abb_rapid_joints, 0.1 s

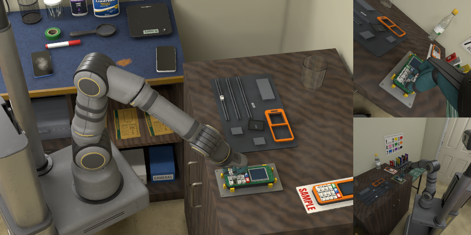R joints 22 2 -25 124 37 34 -46, 370 -223 46, -3 20 -98, 90 -41 -11, 5, tips 13 27 105, 13 52 105, 5 37 59. Torso joints 492. Base. Camera -300 -1044 1305, 37 61 -70, 85 -53 -1
MoveAbsJ [21.9,1.6,-25.2,123.8,36.7,34.1,-45.8], vmax, fine, tool0;
g_MoveTo 4.7;
Set_thumb [12.5,27.2,104.6];
Set_index [12.9,52.0,105.3];
Set_middle [5.4,37.0,59.3];
Set_torso [491.6];
Set_base [0.0,0.0,0.0];

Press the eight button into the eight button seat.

MoveAbsJ [22.4,1.7,-25.5,124.2,37.4,35.1,-48.0], vmax, fine, tool0;
g_MoveTo 5.4;
Set_thumb [12.5,26.2,104.6];
Set_index [12.9,52.6,105.3];
Set_middle [5.4,37.0,61.1];
Set_base [0.2,0.1,0.0];
